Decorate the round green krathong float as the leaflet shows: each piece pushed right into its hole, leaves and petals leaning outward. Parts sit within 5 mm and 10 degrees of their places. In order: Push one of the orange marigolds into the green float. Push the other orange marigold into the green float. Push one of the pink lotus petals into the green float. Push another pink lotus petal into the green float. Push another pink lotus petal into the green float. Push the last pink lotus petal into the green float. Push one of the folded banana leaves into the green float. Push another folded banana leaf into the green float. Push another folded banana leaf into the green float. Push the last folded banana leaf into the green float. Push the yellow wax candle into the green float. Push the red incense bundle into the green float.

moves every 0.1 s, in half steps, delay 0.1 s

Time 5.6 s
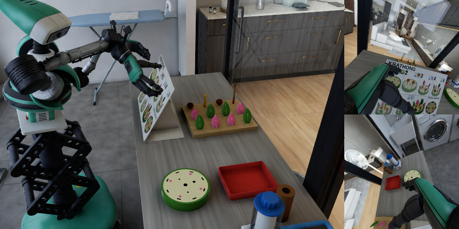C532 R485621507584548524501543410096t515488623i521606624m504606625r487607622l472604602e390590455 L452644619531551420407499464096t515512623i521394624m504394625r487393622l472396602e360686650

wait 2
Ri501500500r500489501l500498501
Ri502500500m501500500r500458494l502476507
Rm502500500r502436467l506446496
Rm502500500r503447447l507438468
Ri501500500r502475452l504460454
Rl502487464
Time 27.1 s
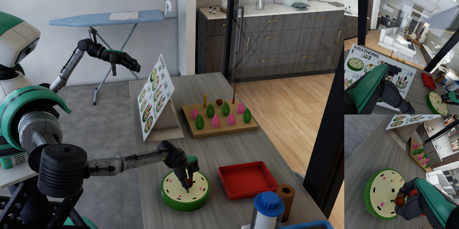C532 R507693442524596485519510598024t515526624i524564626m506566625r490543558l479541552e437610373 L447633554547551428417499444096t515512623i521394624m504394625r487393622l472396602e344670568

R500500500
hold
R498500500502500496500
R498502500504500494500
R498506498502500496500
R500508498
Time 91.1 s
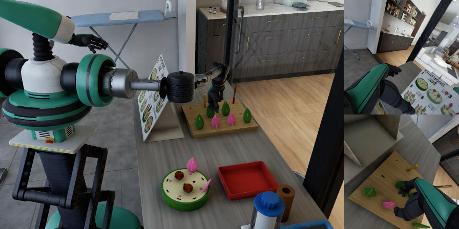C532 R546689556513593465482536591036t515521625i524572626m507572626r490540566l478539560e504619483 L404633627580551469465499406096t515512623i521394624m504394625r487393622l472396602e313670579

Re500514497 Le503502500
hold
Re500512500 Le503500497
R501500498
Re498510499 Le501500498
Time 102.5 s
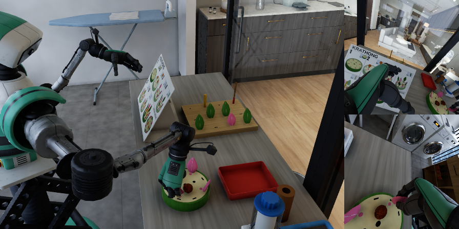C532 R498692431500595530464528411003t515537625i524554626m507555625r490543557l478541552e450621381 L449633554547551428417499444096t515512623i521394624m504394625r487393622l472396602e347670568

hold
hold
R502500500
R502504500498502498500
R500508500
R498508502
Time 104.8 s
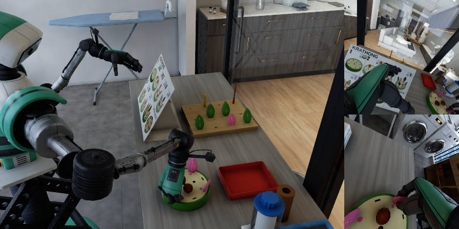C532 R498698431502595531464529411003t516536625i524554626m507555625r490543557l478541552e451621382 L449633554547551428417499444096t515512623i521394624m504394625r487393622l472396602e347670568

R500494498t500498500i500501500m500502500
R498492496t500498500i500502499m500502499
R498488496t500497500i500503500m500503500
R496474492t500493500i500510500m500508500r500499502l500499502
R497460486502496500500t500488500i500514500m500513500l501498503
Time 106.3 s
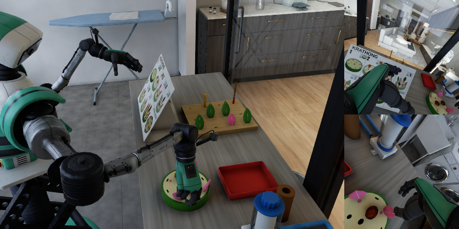C532 R507685421473594522542532415036t515521625i523572626m507572625r490540566l478539559e445620377 L449632554547551428417499444096t515512623i521394624m504394625r487393622l472396602e347670568

R527494489498444502500
R525494489498444502500
R525494491498442502500
R525494491498442502500
R525496489498444500500
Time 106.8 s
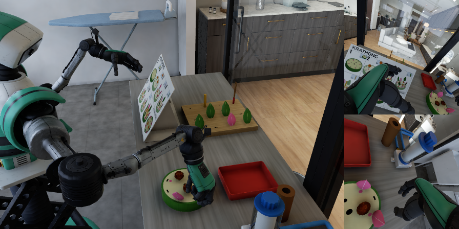C532 R514683418463593503579533449036t515521625i523572626m507572625r490540566l478539559e445620377 L449633554547551428417499444096t515512623i521394624m504394625r487393622l472396602e347670568

R525496489498444500500
R525494489496444500500
R523494489496444500500
R523496489496444500500
R523498489496444500500
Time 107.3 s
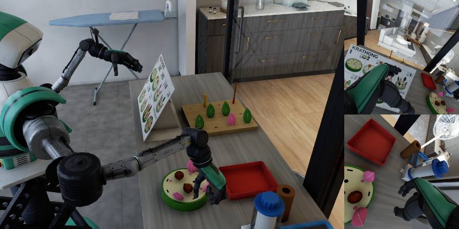C532 R521682414466592482594534495036t515521625i523572626m507572625r490540566l478539559e444620376 L449633554547551428417499444096t515512623i521394624m504394625r487393622l472396602e347670568

R525496489498442500500
R525496489498442500500
R525496487496444498500
R525498487496444498500e504508502 Le500500498
R525498485496444500500
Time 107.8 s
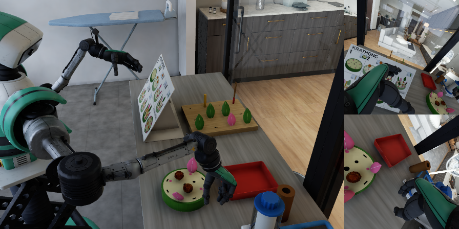C532 R528681410480591464583535544036t515521625i523572626m507572625r490540566l478539559e445620377 L449633554547551428417499444096t515512623i521394624m504394625r487393622l472396602e347670568

R527496485496444498500
R527500483496444498500
R529498484496444498500
R531498482496452498500
R531500482498464498500
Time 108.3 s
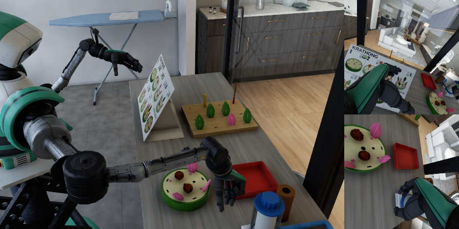C532 R537681406502590457550536579036t515521625i523572626m507572625r490540566l478539559e449620380 L449633554547551428417499444096t515512623i521394624m504394625r487393622l472396602e347670567

R519500487500480498500
R506500496
hold
hold
hold
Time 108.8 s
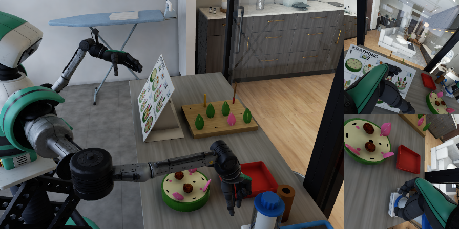C532 R540681404508590458540536584036t515521625i523572626m507572625r490540566l478539559e450620381 L449633554547551428417499444096t515512623i521394624m504394625r487393622l472396602e347670567

hold
hold
R498500498
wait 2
R500500500
hold
B501500503
B505500512
B510500524
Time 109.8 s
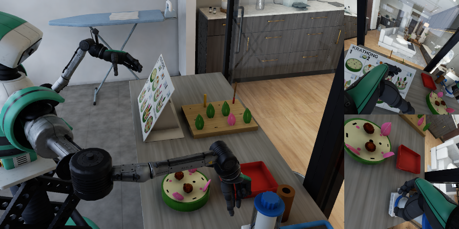C532 R541681405509590458540536585036t515521625i523572626m507572625r490540566l478539559e452620383 L449632554548551429417499444096t515512623i521394624m504394625r487393622l472396602e346670568

B516500536
B521500548
B525500558
B528500565
B531500571
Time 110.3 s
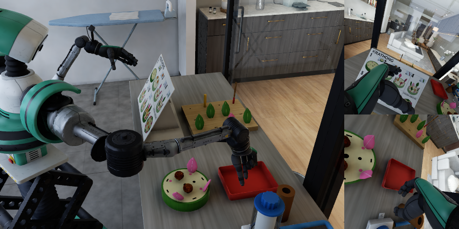C532 R557682445516590460524536590036t515521625i523572626m507572625r490540566l478539559e475620411 L441633577559551438428499430096t515512623i521394624m504394625r487393622l472396602e336670572

B532501575
B532501575
B532501574
B531501570
B528500564
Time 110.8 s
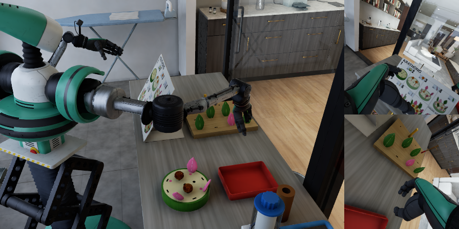C532 R568682515526590466498536593036t515521625i523572626m507572625r490540566l478539559e499620459 L419633609574551457450499413096t515512623i521394624m504394625r487393622l472396602e320670576

B524500556
B519500546
B514500534
B509500522
hold
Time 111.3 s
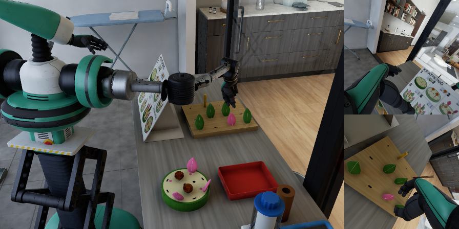C532 R564681559532590471482536592036t515521625i523572626m507572625r490540566l478539559e505620488 L402633625581551470466499406096t515512623i521394624m504394625r487393622l472396602e311670575

R500498497500498500500
hold
R500500500500500500500
hold
R499500502
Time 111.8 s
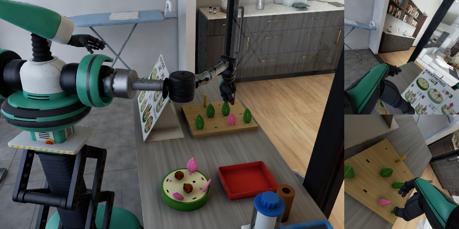C532 R564681561532590471481536591036t515521625i523572626m507572625r490540566l478539559e506620489 L401632625581551471467499406096t515512623i521394624m504394625r487393622l472396602e311670575

hold
hold
R504518495t500504500i500496500m500497500
R509538492500502500500t500506500i500494500m500495500
R510552488t500506500i500494500m500495500
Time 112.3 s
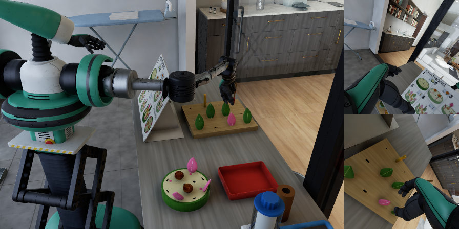C532 R565684560532590471481537591033t515523625i523571626m507571625r490540566l478539559e506620489 L401632625581551471467499406096t515512623i521394624m504394625r487393622l472396602e311670575

R510558482t500506500i500494500m500494500
R505558478t500505500i500494500m500494500
R502550479t499505500i500494500m500494500
R503540481t499505500i500494500m500494500
R503530487t500506500i500494500m500494500
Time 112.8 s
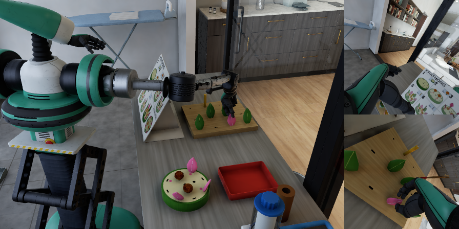C532 R566699555532590470482537591015t515531625i523561626m507562626r490540566l478539559e506621489 L401633626581551471467499406096t515512623i521394624m504394625r487393622l472396602e311670575

R501516493t500506500i500494500m500494500
Rt500506500i500493500m500494500
Rt500501499i500493499m500494499
Rt500503499i500497499m499498499
Rt501509497i499497498m499498498r500500499l501500499
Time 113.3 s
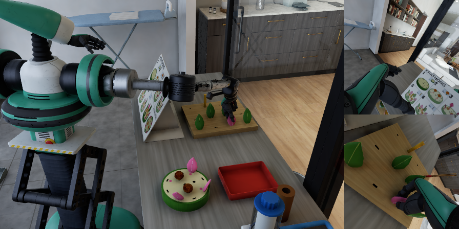C532 R567702553532590470482536591004t515535625i524553626m507554626r490540566l478539559e506622489 L401633626581551471467499406096t515512623i521394624m504394625r487393622l472396602e311670575

Rt501512497r500500497l501500497
Ri499497499m500497499
Rt501509497i499495498r500500497
Rm500496498r500500497l500500498
Rl500500498
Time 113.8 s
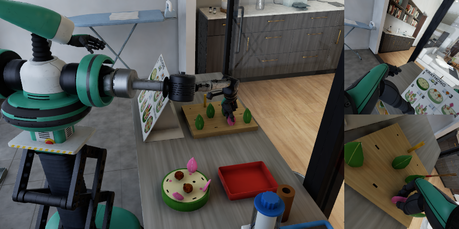C532 R567702553532590470482536591003t515537625i524555626m506556626r491540562l479539556e506622489 L401633626581551471467499406096t515512623i521394624m504394625r487393622l472396602e311670575

R500500503r500500497l500501498
R499498504
Ri499496499r499501498l500501498
hold
hold
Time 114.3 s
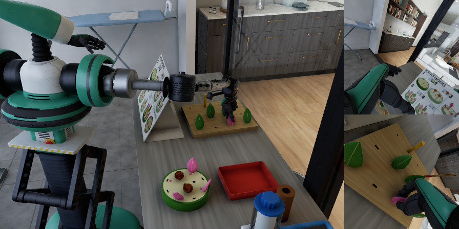C532 R567702553532590470482536591003t515537625i524554626m506555625r490541558l478541553e506622489 L401632625581551471467499406096t515512623i521394624m504394625r487393622l472396602e311670575

R500488503m500497499r500501499l500501499
R500476503
R499466502
R497460500
R484450500500490500500
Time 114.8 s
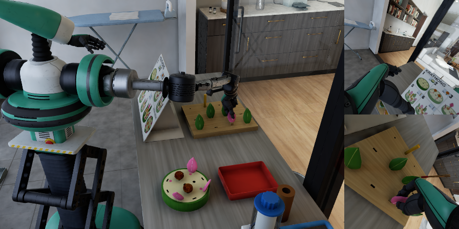C532 R567695554532590471482536591003t515537624i524554626m507555626r490542558l478542552e505621487 L401633626581551471467499406096t515512623i521394624m504394625r487393622l472396602e311670575

R468442504501478498500
R455444507501468498500
R448448506500464500500
R445454506502462501500
R444458508502462501500e494506476
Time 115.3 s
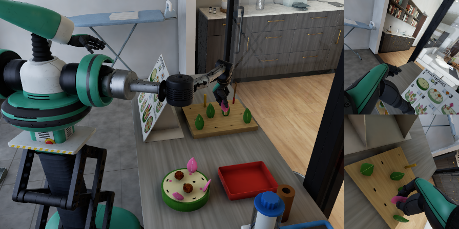C532 R555681557540590483456535583003t515537624i524554626m507555626r490542558l478542552e503619479 L401633626581551471467499406096t515512623i521394624m504394625r487393622l472396602e311670575

R443460509499462502500
R443460509499462502500
R441462508502462501500
R437462510502462501500
R434462510500462503500
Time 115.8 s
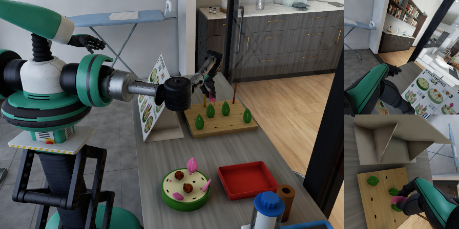C532 R539670560543590499430534563003t515537624i524554626m507555626r490542558l478542552e501620474 L401633626581551471467499406096t515512623i521394624m504394625r487393622l472396602e311670575

R434462510500464503500
R437464512499470502500
R443470512499478502500
R465484507500488503500
R489496501
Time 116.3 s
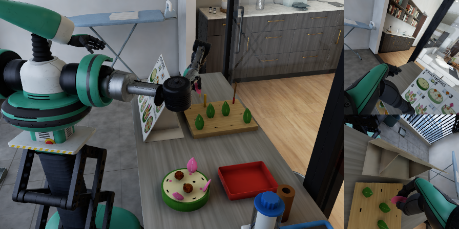C532 R524662563541591509416533544003t515537624i524554626m507555626r490542558l478542552e501620474 L401633626581551471467499406096t515512623i521394624m504394625r487393622l472396602e311670575

R500500500500500500500
hold
hold
hold
B497500494
B492501482
